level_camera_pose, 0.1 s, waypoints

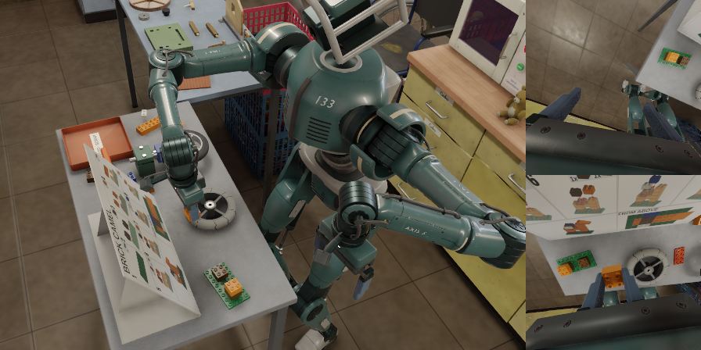R -128 957 811, 9 99 6, -51 0 86, 30. L 196 851 573, 0 100 0, -58 0 82, 110. Base. Camera 1129, 4 71 70, 100 -5 0
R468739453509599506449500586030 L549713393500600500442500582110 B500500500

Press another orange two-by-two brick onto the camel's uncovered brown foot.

R484765435509599506447500585020
